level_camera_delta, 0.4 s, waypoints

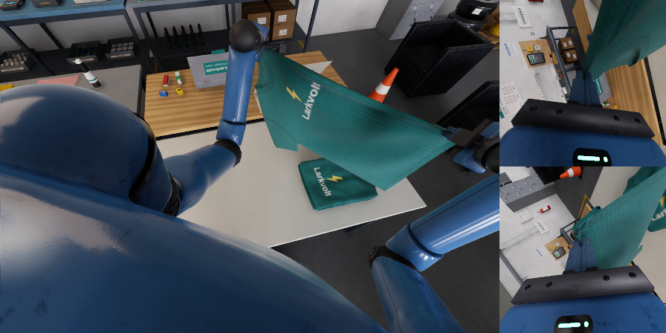R 512 374 311, 27 54 80, -37 82 -43, 4. L 43 374 712, 25 53 81, -37 83 -43, 4. Base. Head 32 60. Camera 953, 0 87 50, 100 0 0

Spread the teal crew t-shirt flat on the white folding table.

R543488495500500499496 L514488459500499500496 B500500500 E499500
